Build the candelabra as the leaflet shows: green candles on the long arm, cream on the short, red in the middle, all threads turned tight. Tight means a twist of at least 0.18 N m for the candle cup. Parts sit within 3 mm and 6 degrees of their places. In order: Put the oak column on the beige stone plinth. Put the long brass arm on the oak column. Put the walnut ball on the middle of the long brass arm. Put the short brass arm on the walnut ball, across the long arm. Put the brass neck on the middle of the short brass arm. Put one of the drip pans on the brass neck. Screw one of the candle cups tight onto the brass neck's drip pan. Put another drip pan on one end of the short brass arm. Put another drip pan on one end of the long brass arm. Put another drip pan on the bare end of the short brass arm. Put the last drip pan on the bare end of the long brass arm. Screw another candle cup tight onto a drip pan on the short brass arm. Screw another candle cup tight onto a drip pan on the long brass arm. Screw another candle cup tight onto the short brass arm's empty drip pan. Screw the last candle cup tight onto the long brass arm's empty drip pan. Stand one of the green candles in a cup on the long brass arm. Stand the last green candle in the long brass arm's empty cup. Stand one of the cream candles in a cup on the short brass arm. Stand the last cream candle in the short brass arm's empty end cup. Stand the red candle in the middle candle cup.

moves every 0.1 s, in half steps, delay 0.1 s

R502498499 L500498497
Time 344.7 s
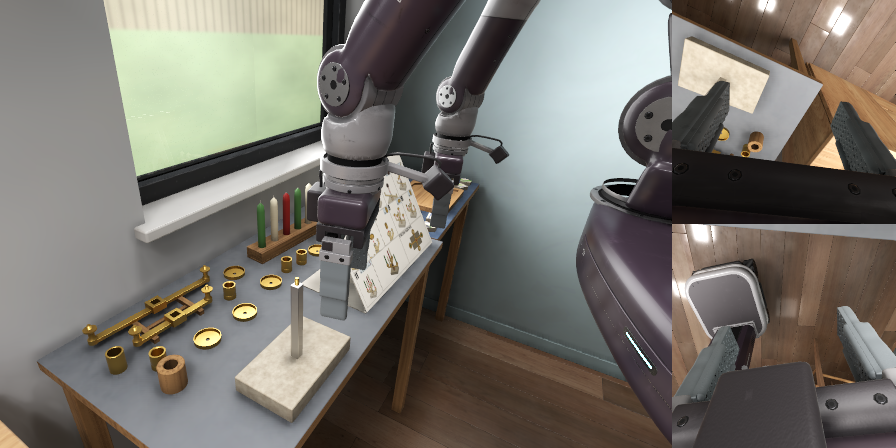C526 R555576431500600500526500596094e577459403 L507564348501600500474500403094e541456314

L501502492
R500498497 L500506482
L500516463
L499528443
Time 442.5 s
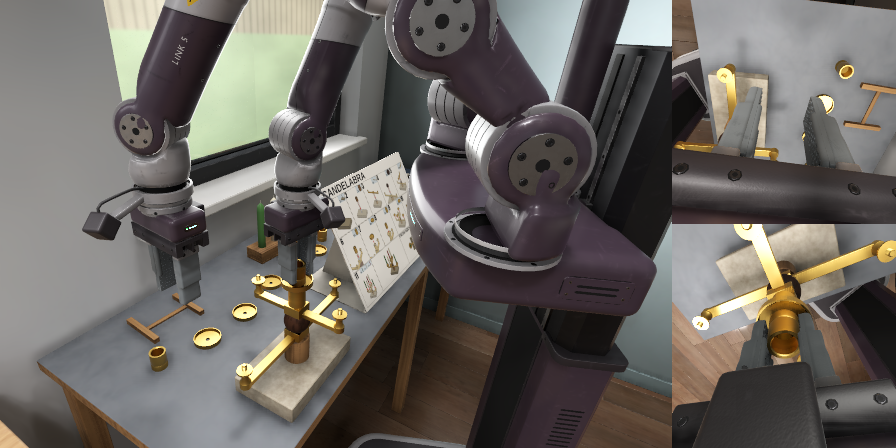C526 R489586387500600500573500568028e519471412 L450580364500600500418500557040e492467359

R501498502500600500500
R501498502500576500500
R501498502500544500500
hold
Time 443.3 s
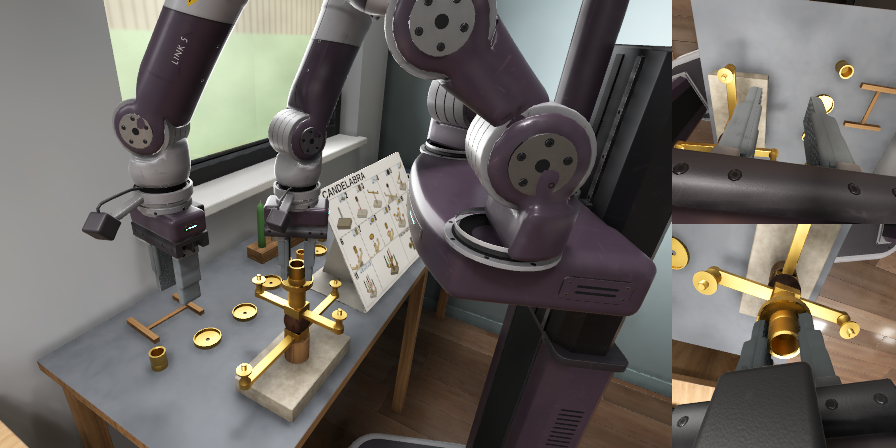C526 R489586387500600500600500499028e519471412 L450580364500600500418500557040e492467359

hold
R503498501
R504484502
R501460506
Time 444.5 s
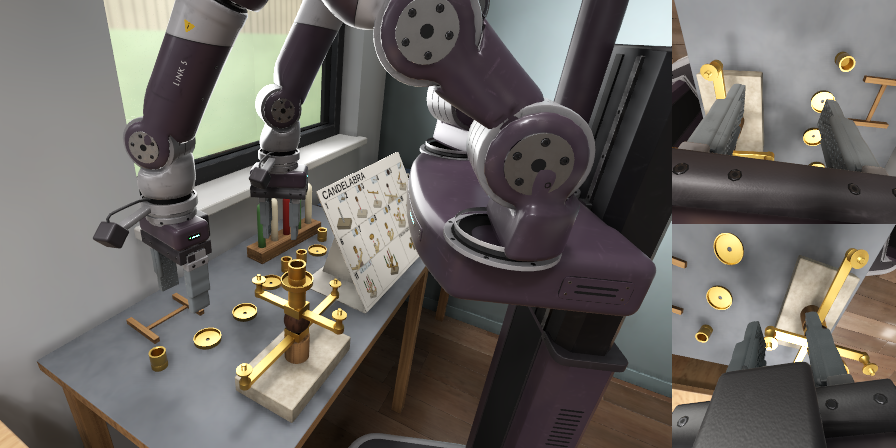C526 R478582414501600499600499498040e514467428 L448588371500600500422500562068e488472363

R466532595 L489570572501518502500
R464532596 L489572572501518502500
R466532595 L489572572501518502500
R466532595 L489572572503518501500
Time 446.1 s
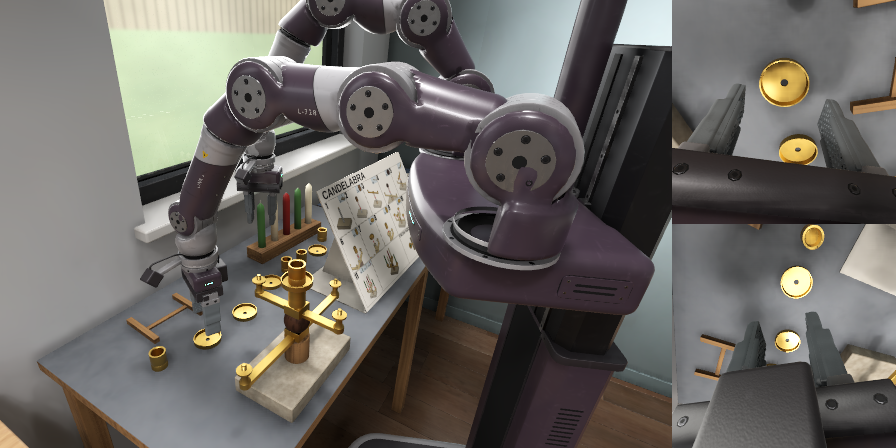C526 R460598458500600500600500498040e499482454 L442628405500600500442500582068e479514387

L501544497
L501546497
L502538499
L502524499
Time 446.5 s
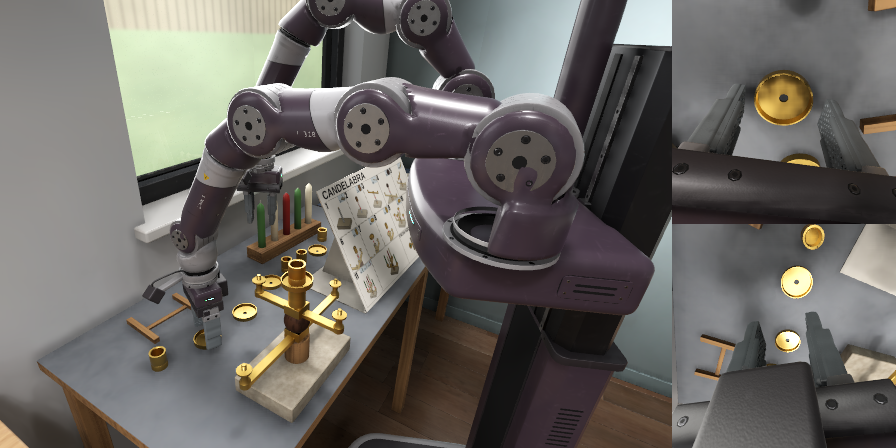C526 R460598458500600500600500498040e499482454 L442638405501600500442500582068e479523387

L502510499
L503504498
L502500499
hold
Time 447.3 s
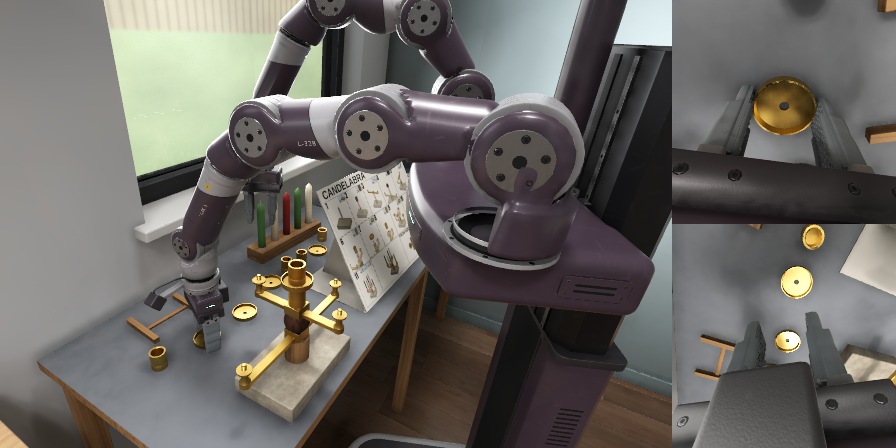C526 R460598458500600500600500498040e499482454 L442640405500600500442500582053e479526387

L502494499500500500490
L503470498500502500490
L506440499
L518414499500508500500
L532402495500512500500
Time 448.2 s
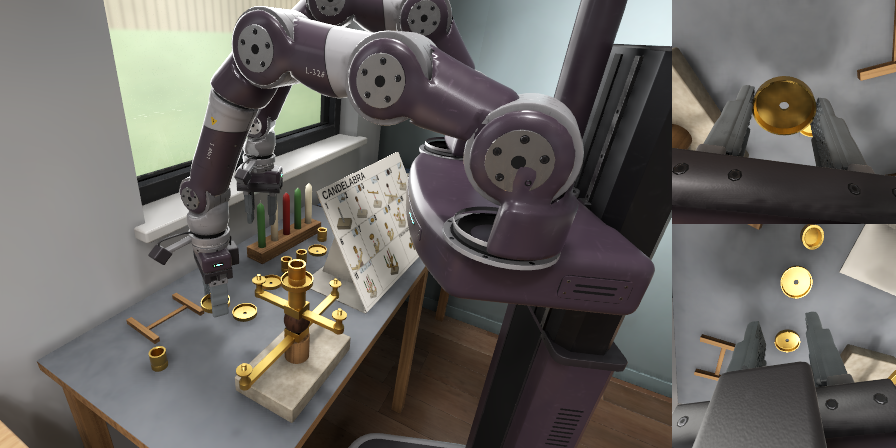C526 R460598458500600500600500498040e499482454 L449614404499600500452499588053e483497387

L544404492498518497500
L551412492498518497500
L567436490501516497500
L582462488501516497500
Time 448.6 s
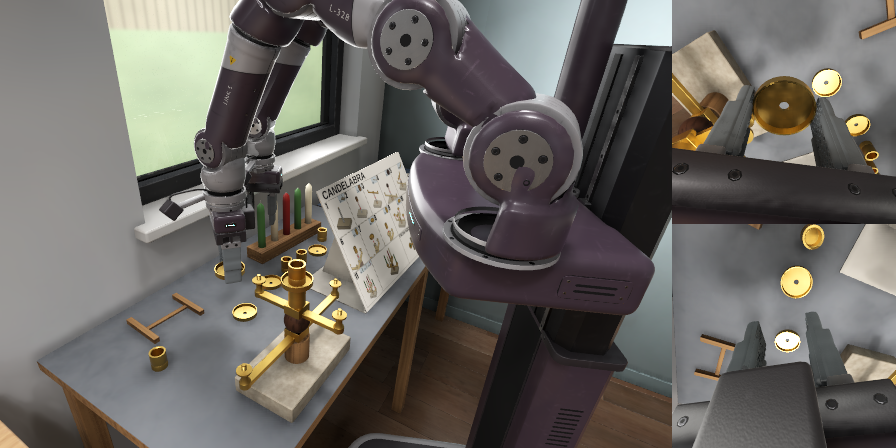C526 R460598458500600500600500498040e499482454 L459594403500600500463500593053e492478385

L583490487499516498500
L574508491499512498500
L547512493
hold
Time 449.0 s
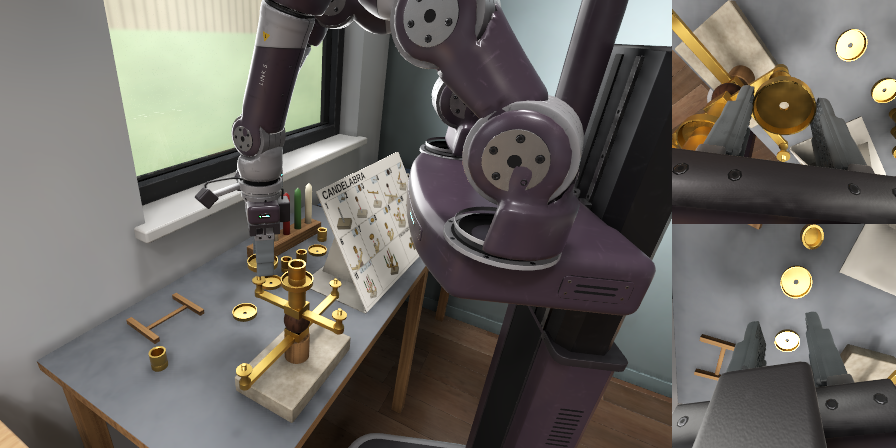C526 R460598458500600500600500498040e499482454 L474591400500600500473500596053e499470385

L503498498500502500500
R502498499
hold
hold
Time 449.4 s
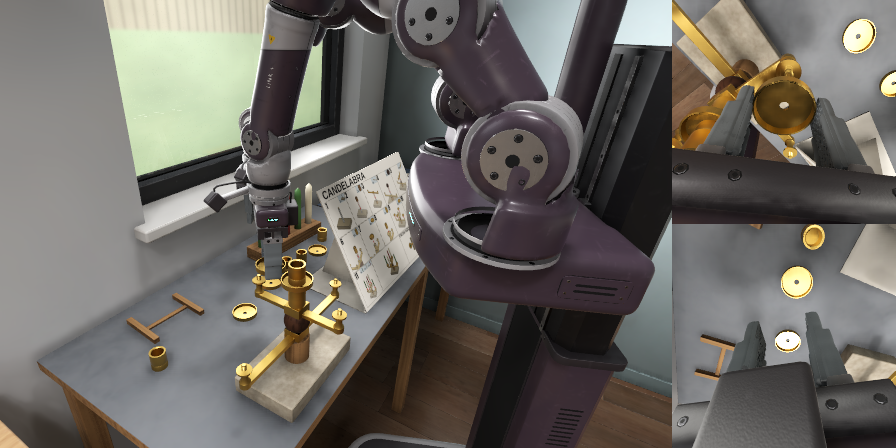C526 R460598458500600500600500498040e499482454 L476592400501600500474500597053e500470385

hold
L501500497
hold
hold
hold
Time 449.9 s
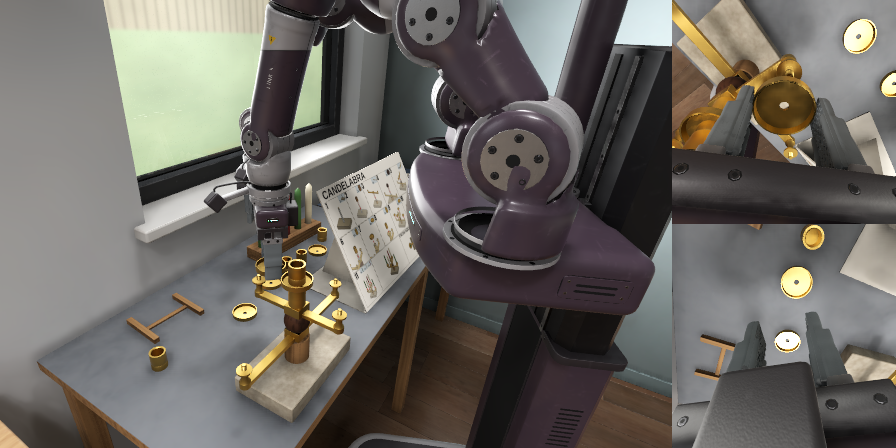C526 R460598458500600500600500498040e499482454 L476592400500600500474500597053e499470385

L485498495
L472502491
L474508492
L484512493
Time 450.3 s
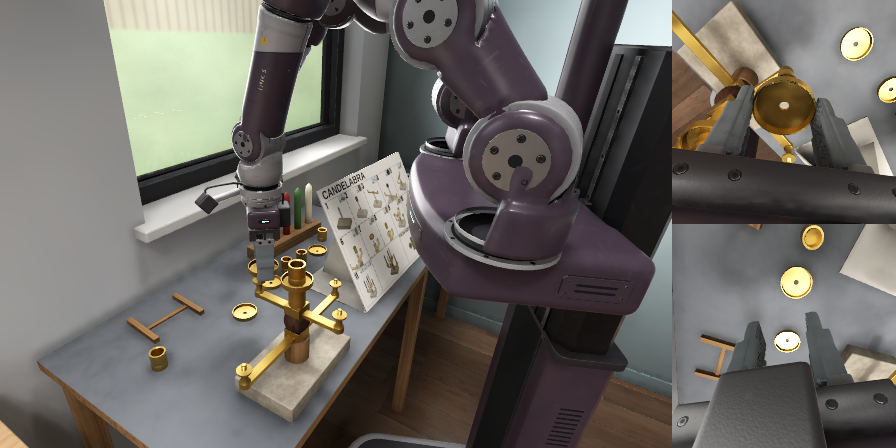C526 R460598458500600500600500498040e499482454 L472593399501600500474500597053e498471384

L493512497
L499512498
L502512499
L502514499
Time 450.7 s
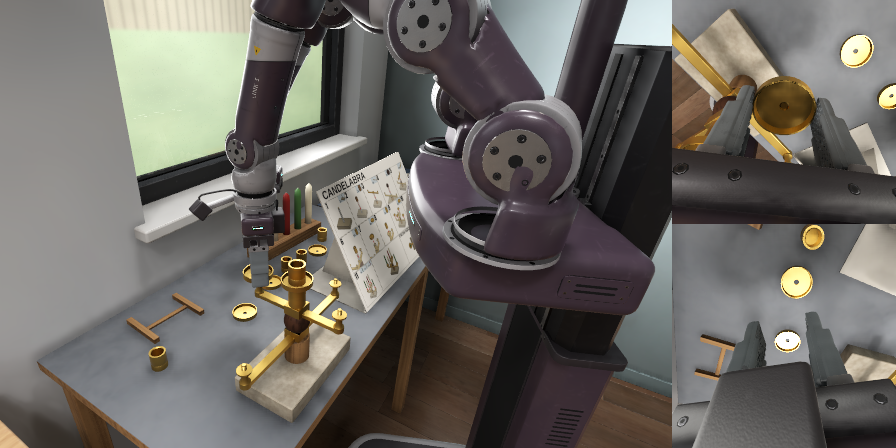C526 R460598458500600500600500498040e499482454 L471595399501600500474500597053e496474384

L502510499
L500504500501500502500
hold
hold
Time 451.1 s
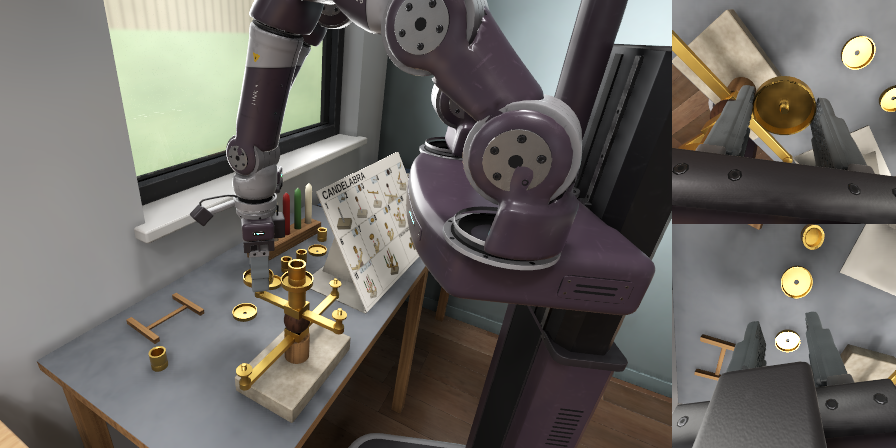C526 R460598458500600500600500498040e499482454 L471597399500600500474500597053e495475385

hold
L502502499500500500511
hold
hold
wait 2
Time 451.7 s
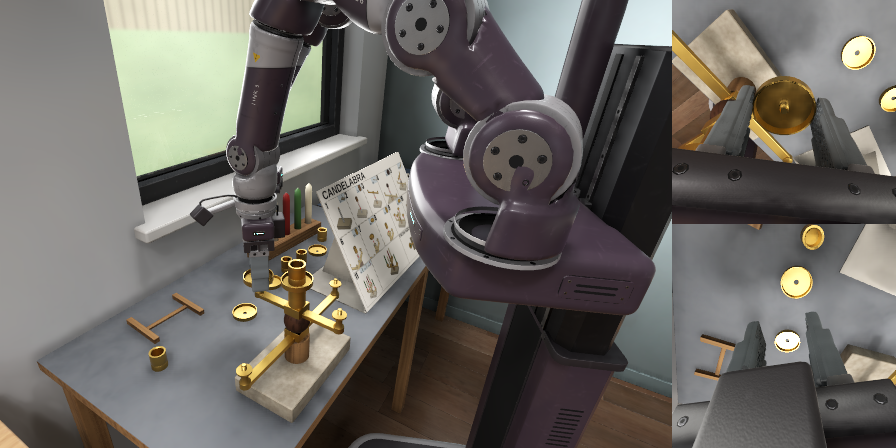C526 R460598458500600500600500498040e499482454 L471597399500600500474500597058e495476385

hold
R502498496500500500528 L502492499
R502506487 L502470496500498500500
R498516473 L506448487500494500500
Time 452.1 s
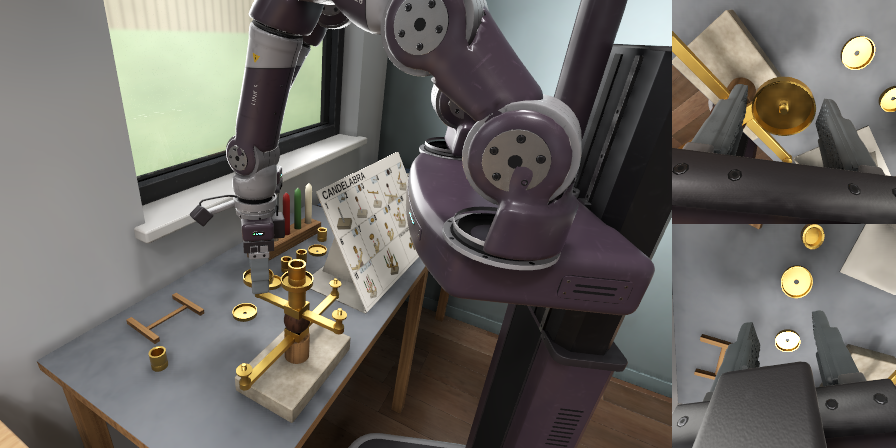C526 R460598458500600500600500498066e499482454 L471597399500600500474500597064e495476385

R493534450500502500500 L514446457500484500500
R493548430500504500500 L521452427500472500500
R490558417500506500500 L524458408500464500500
R489562411498506501500 L527462402500462500500
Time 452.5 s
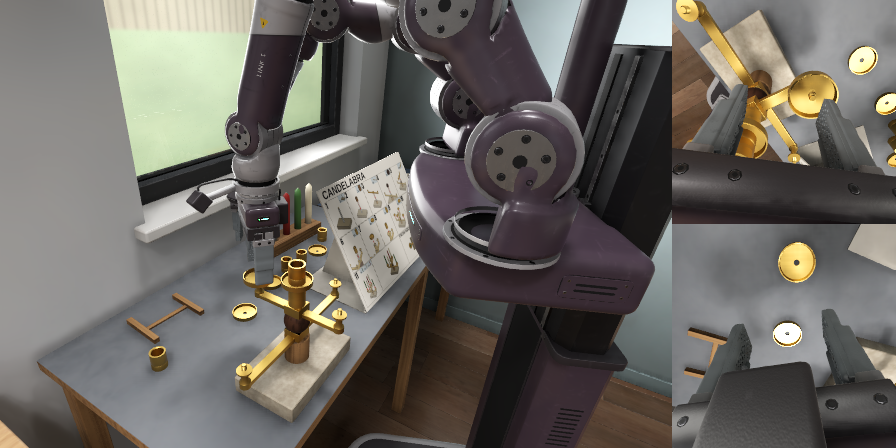C526 R459606446500600500600500496068e495488448 L474586388500600500460499592064e499466378

R490564410498506501500 L528464399499460498500
R491564415 L529464401499460498500
R493566434499504503500 L527464402497460499500
R498562457 L530464403497460499500
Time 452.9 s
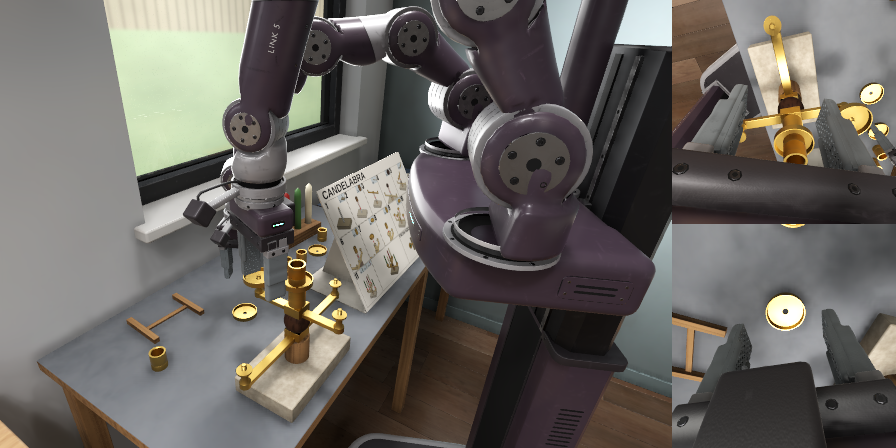C526 R456620429501600501600499492068e491501436 L479578368499600501436499577064e505457364

R499540479 L530462403497462499500
L528462404497462499500
L527462402499460498500
R501498502498500501500 L530462403498460497500
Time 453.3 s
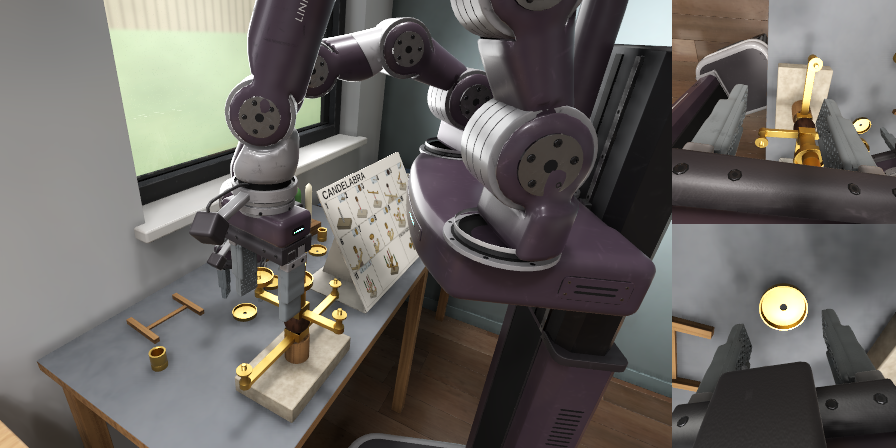C526 R456627425500600500600500491068e489509432 L484571348499600501417499556064e514451351

L528464406496462498500
L526468415497466499500
L520476437497474499500
L513484460496484498500
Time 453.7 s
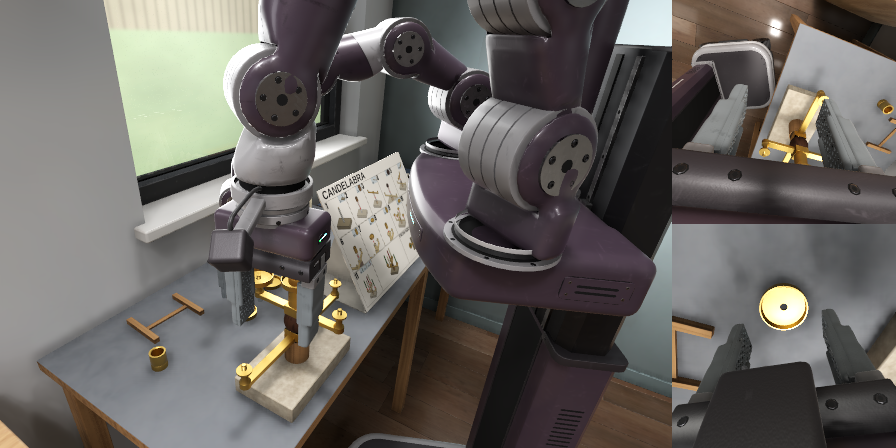C526 R456627425500600500600500491068e489509433 L489564329499600502406499533064e523447342

L508492481496492498500
hold
hold
hold
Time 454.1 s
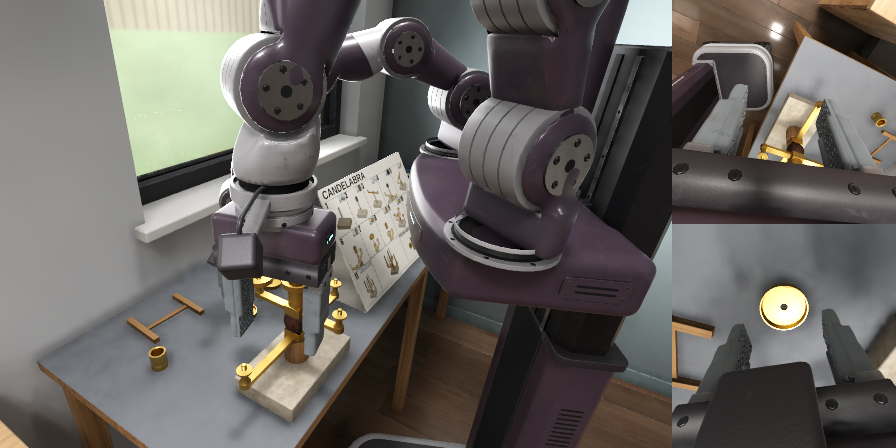C526 R456627425500600500600500491068e489509433 L490563326500600500404500528064e525447341

hold
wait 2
L502498503
hold
hold
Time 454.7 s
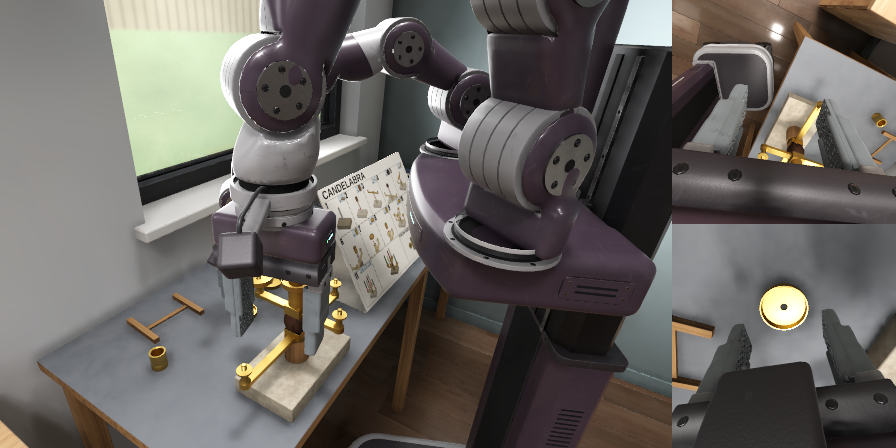C526 R456627425500600500600500491068e489509433 L490563326500600500404500528064e525447341

L503498501
hold
R502508499
R502524499
R501538502
R502546503
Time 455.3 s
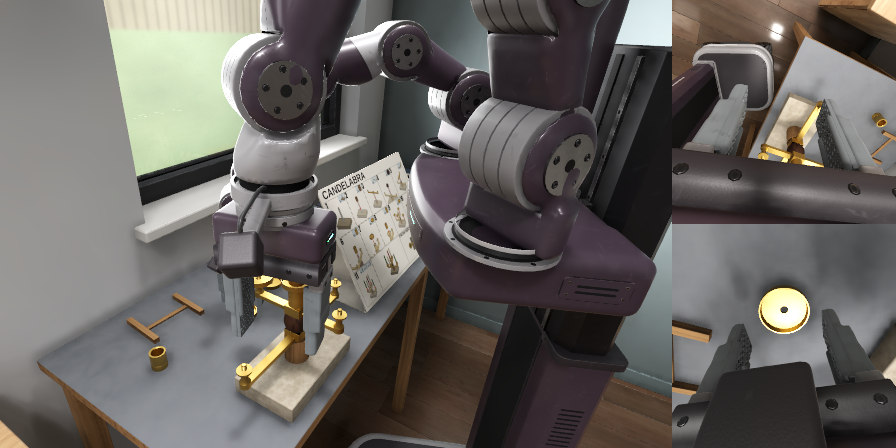C526 R456631424500600500600500491068e489512432 L490563326500600500404500528064e525447341

R503542501
R503532501
R503518501
R503508501
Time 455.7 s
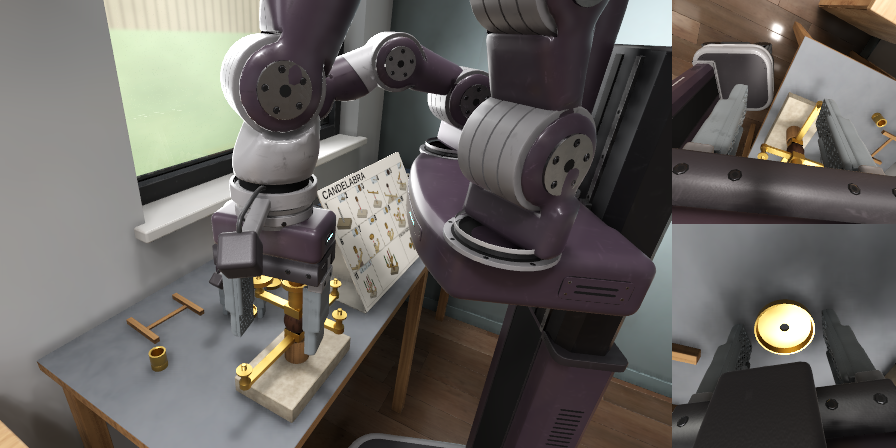C526 R456639425500600500600500491068e488520432 L490563326500600500404500528064e525446341

hold
hold
R501498502500500500460
R501498502500500500460
R501498502500500500460
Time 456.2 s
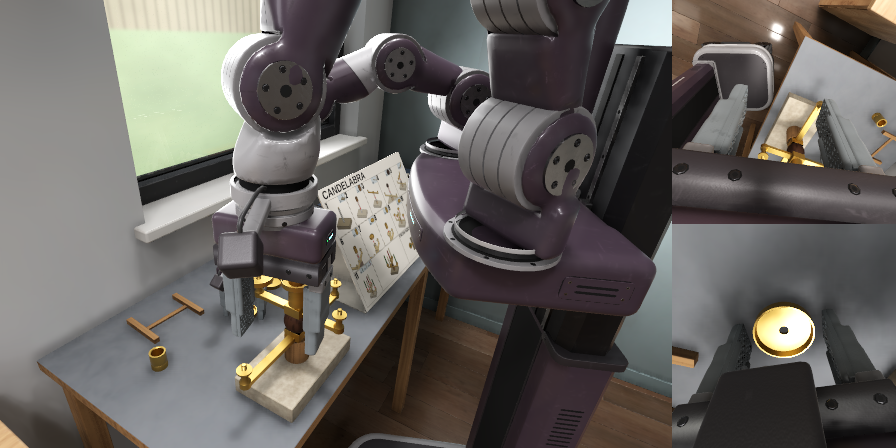C526 R456640424500600500600500491059e488521432 L490563326500600500404500528064e525447341

R503498501500500500490
R503494501500500500490
R500470500500500500490
R494444494
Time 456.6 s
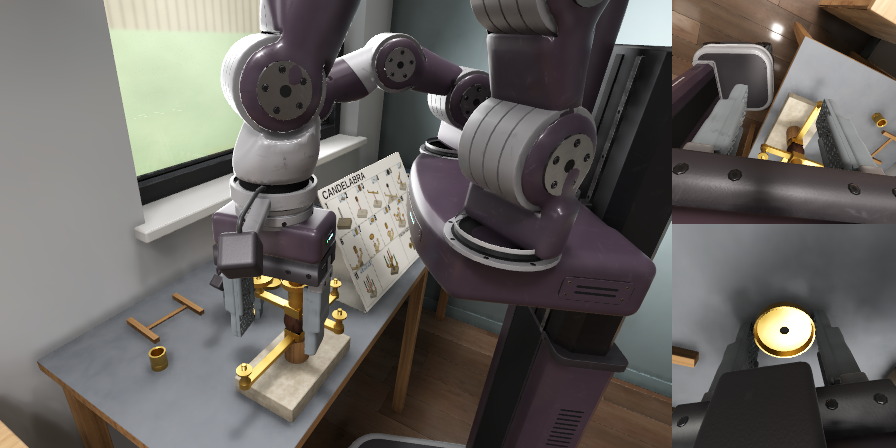C526 R456639424500600500600500491053e488521432 L490563326500600500404500528064e525447341

R479428477
R467422461
R456420450
R452422447
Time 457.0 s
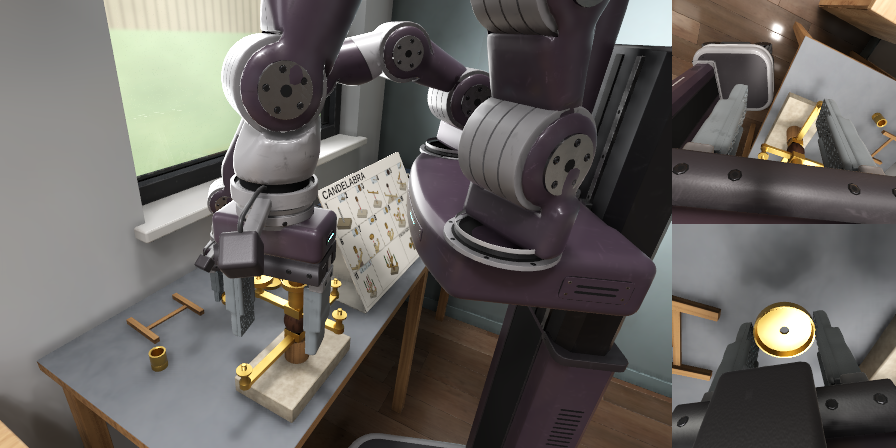C526 R450624419500600500600500491053e489511430 L490563326500600500404500528064e525447341

R458428446
R468434442
R483442440
R498450438
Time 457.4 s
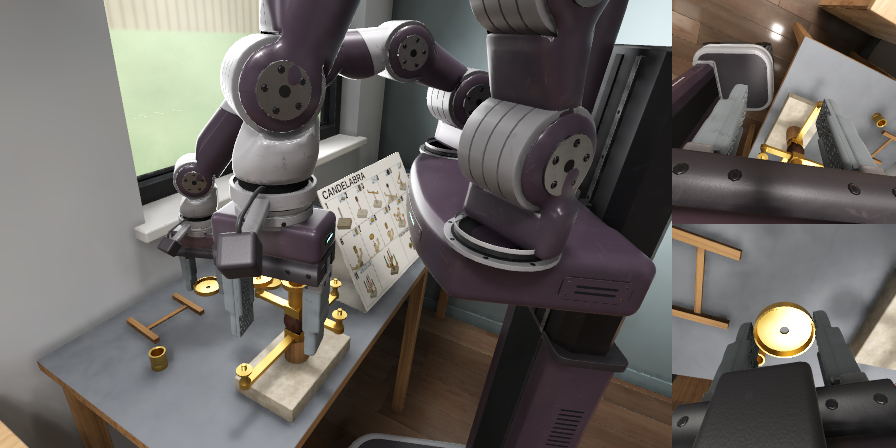C526 R442610406500600500600500491053e490505424 L490563326500600500404500528064e525447341

R515462435
R530472433
R547482430
R559488427
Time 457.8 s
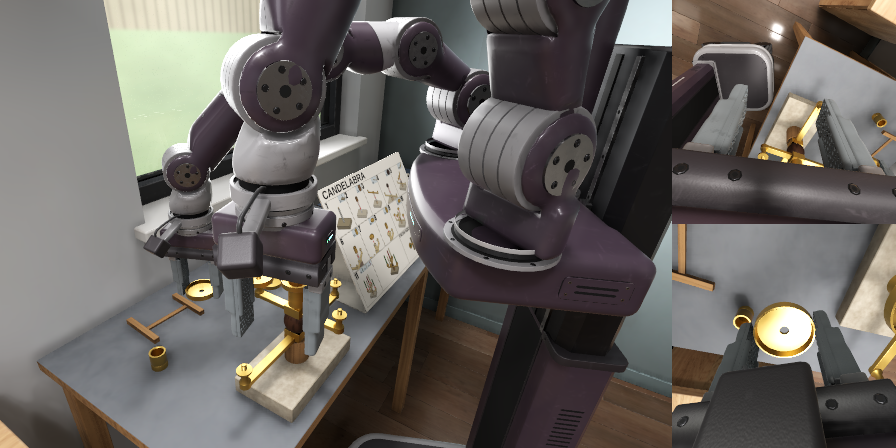C526 R446602392500600500600500491053e493501417 L490563326500600500404500528064e525446341

R569496425
R571496424
R574498425
R572500426
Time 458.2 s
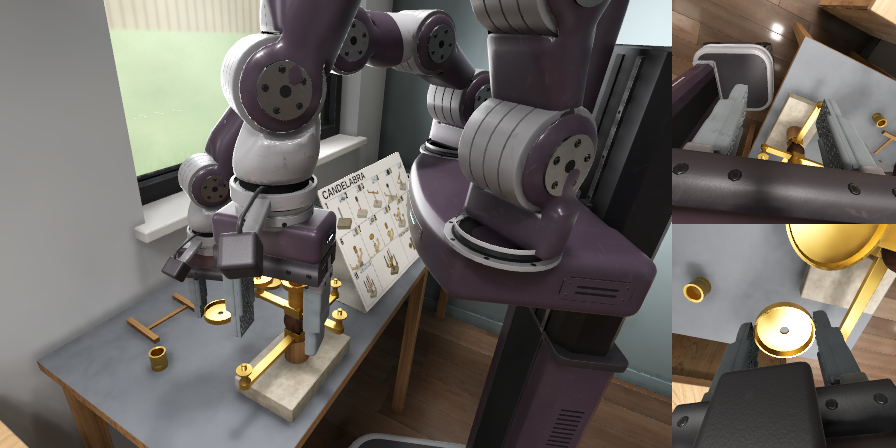C526 R460602376500600500600500491053e500497407 L490563326500600500404500528064e525447341

R564508436
R553516449
R532512471497500499500
hold
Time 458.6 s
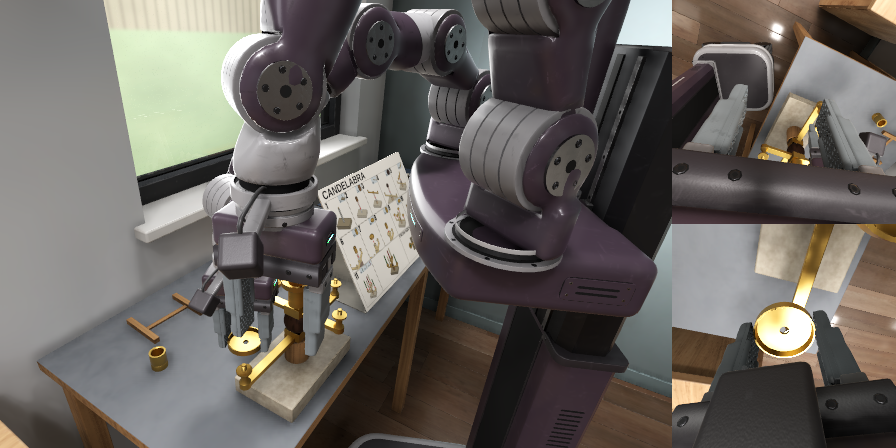C526 R473604363500600500600500491053e507497398 L490563326500600500404500528064e525447341

hold
hold
hold
hold
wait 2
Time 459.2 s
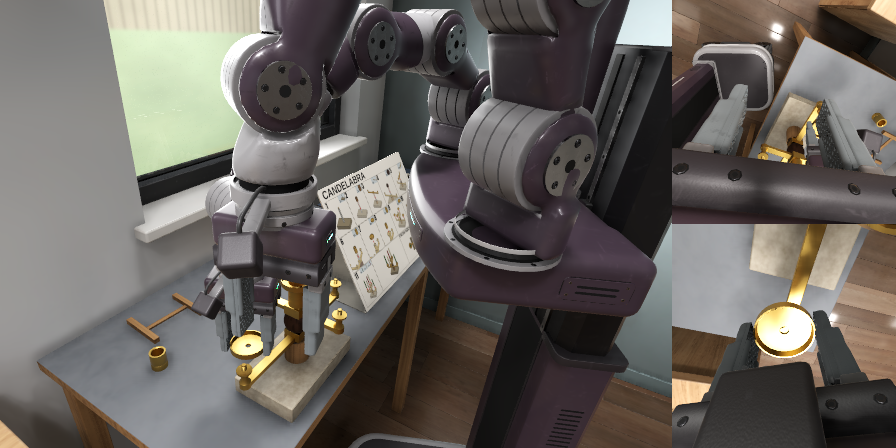C526 R473604363501600499600499491053e508497398 L490563326500600500404500528064e525447341

hold
R502498487
R500500472
R500506469
R501512478
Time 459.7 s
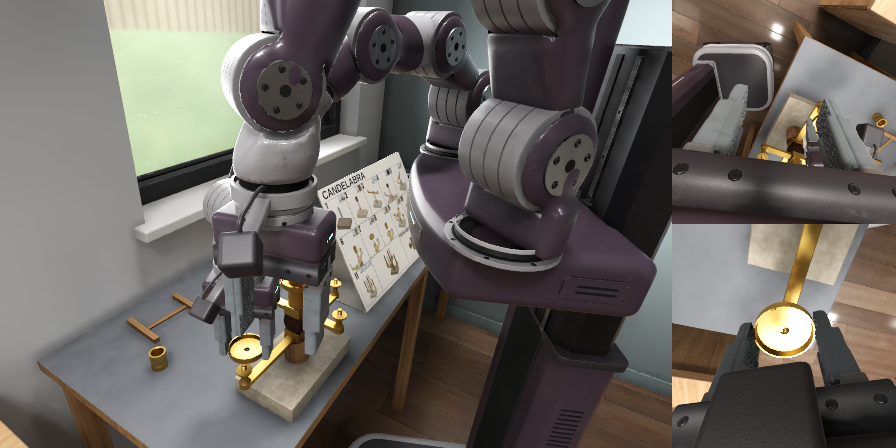C526 R473604360501600499600499491053e508499396 L490563326500600500404500528064e525447341

R501514490500500500500
R501514497
R501512502
R501512502
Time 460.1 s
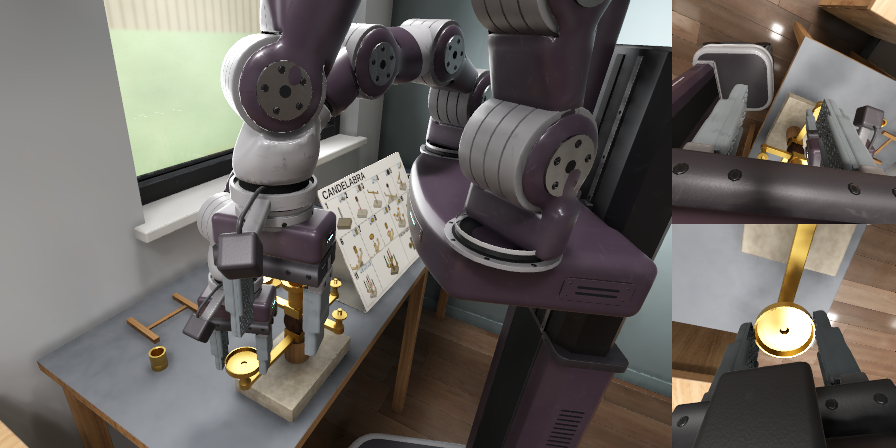C526 R472608357501600500600499491053e508503394 L490563326500600500404500528064e525446341

R501508502
R503504501
hold
R504500502
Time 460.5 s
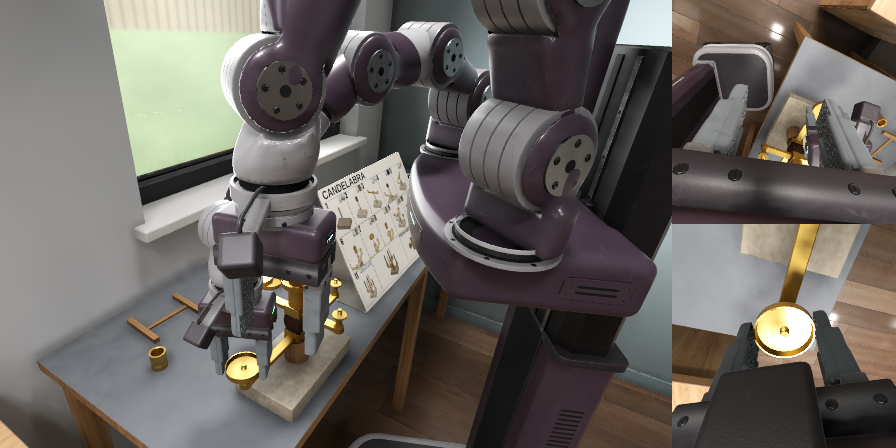C526 R472610357501600500600499491053e508505394 L490563326500600500404500528064e525446341

hold
hold
R504500502500500500511
hold
hold
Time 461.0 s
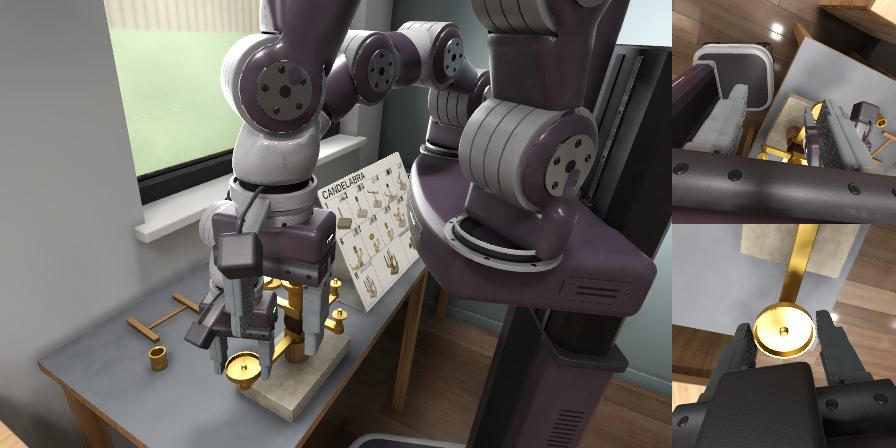C526 R473610357501600500600499491064e508505394 L490563326500600500404500528064e525447341

hold
R499482503
R500456507
R493436527500498500504
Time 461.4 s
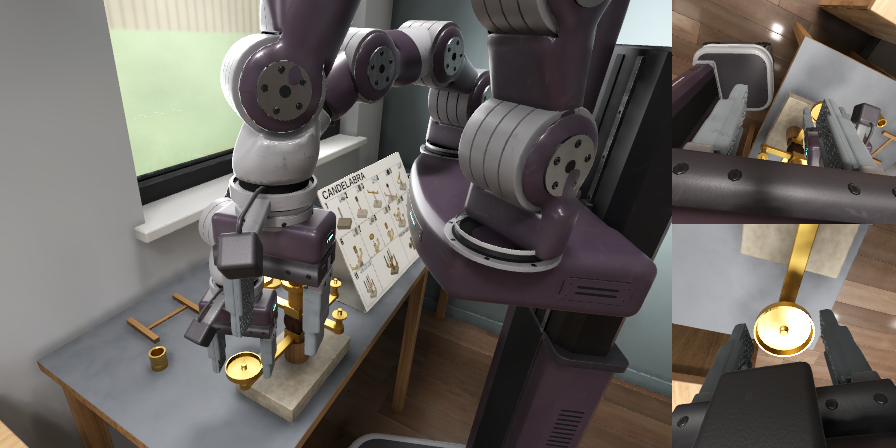C526 R472608357501600500600499491064e508504394 L490563326500600500404500528064e525447341

R487434559500496500500
R481440584500494500500 L502498511500500500504
R478444595502494499500 L498498524
R483450599502494499500 L493498546503502501500
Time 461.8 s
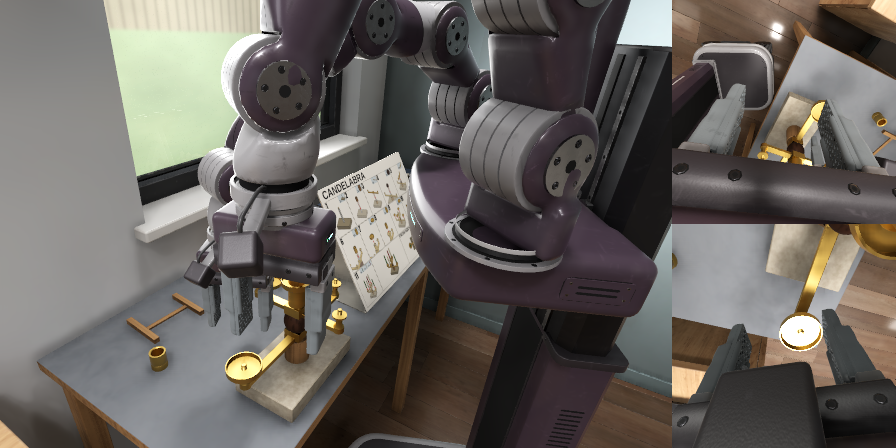C526 R469595370500600499600500494068e508491401 L490563327500600500404500528068e524447341

R486456602502494499500 L488498573
R492464603502492499500 L487498594504502500500
R498472606502492499500 L485496607503504498500
R508482610503494501500 L483496611506504499500
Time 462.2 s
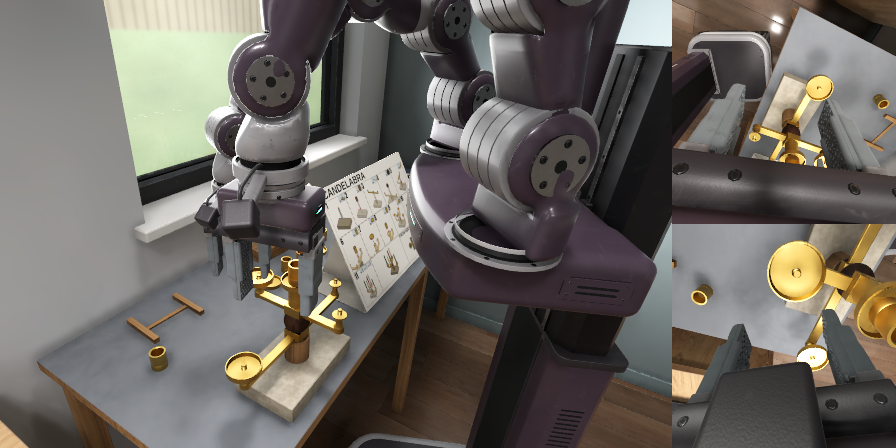C526 R466586390500600499600500499068e507480414 L487563343501600501404501529068e524446347

R513490611503494501500 L483498611506502499500
R518496611502494499500 L483500611506502499500
R519498612502494499500 L483500611506504499500
R519498612502492499500 L484502610509504499500
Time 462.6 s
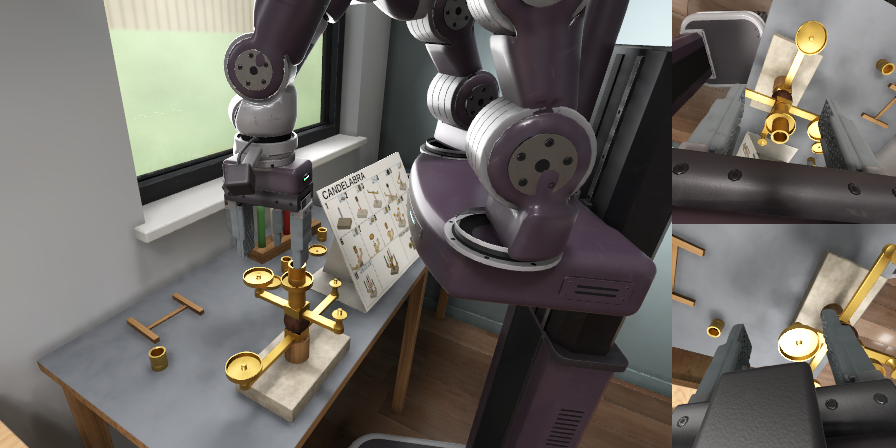C526 R468585413500600499600500503068e508473427 L483563365503600503405501532068e520447356

R519500612502492499500 L485506607
R519498612502494499500 L483516604506502499500
R519500612503494501500 L484524601508504498500
R519500612503492501500 L486536597509504499500
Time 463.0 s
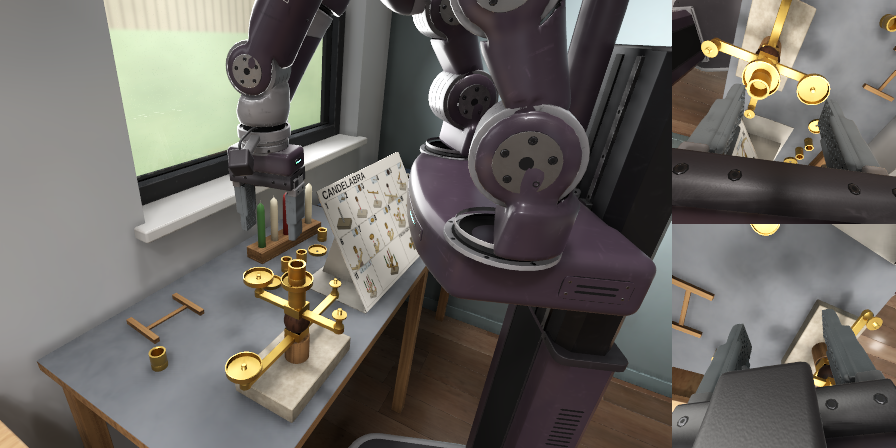C526 R471585437500600499600500508068e509470440 L479565387504600506406502534068e516451366

R520502611502492499500 L486546593507502500500
R523506608502494499500 L485554588506502499500
R526516601502494499500 L486562585506504499500
R526528594503494501500 L488568582507504500500
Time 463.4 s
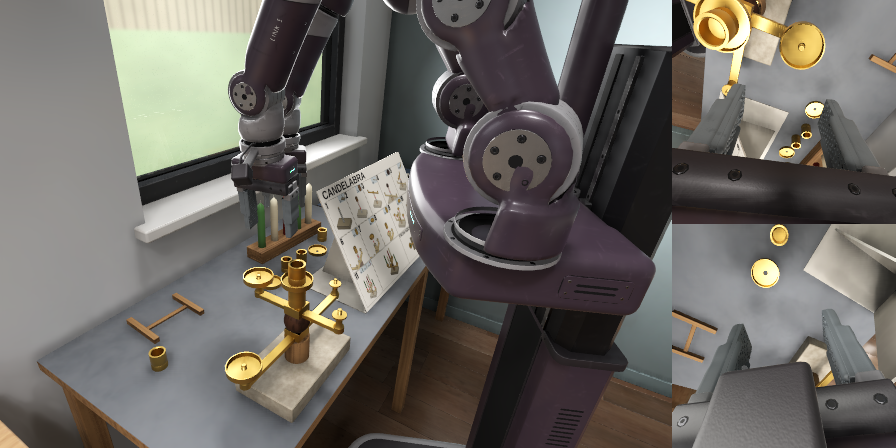C526 R474586459500600499599500513068e510469453 L476576406506599509407502536068e507460378

R528538586503494501500 L487570580507502500500
R531550579502492499500 L487570580507502500500
R537562573502492499500 L487570580507504500500
R537570569503494501500 L487570580506504499500
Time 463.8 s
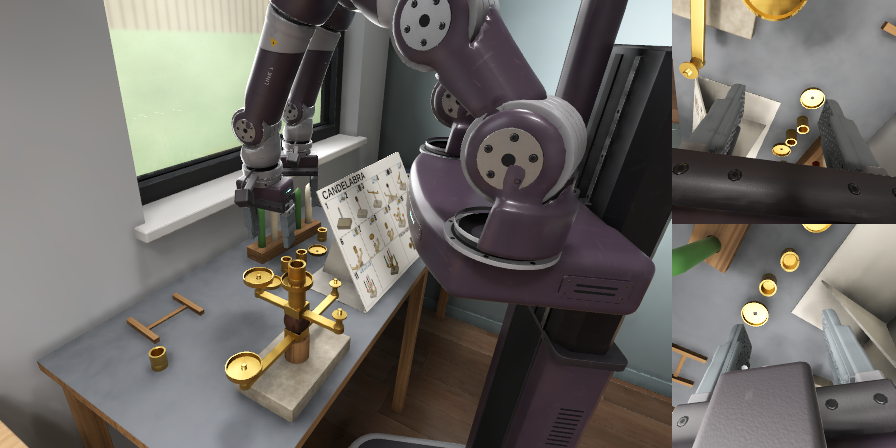C526 R480595477500600498598500518068e509474466 L473591423507599512408501538068e500474391

R540578562503494501500 L487570580506502499500
R541582560503494501500 L487570580507502500500
R541584560503494501500 L486572578507502500500
R535582551503494501500 L486572578507502500500
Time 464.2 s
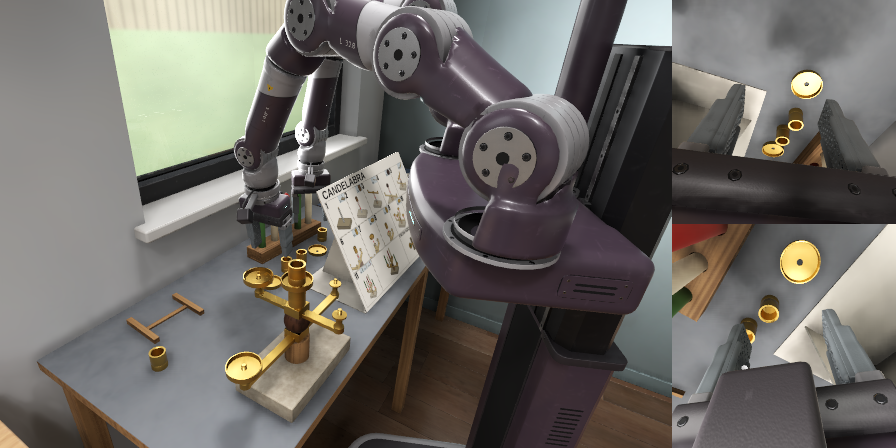C526 R488612491500600499597500523068e507487479 L470606440508599515409502541068e496491402

R526580536503496501500 L485570579507502500500
R516560518 L489570567507502500500
R509530507 L493572546
L497554525
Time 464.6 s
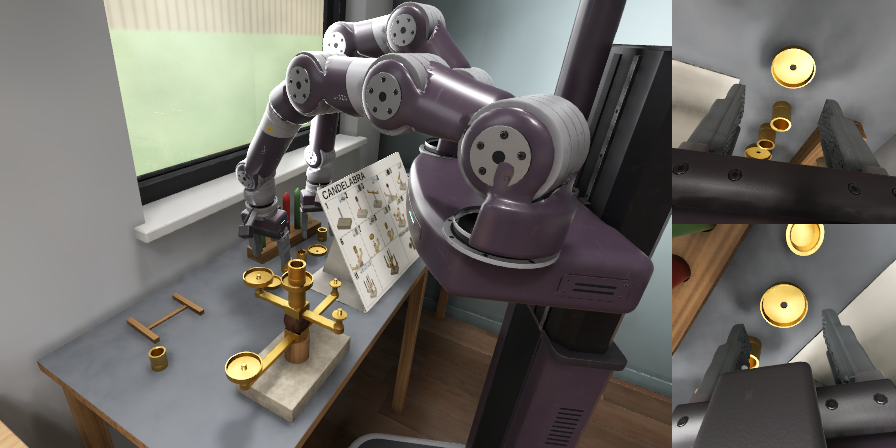C526 R492627498500600499597500525068e507501487 L467621455510598517409501542068e496513409

L498526508
hold
R502498499500498500500 L501498497503500501500
hold
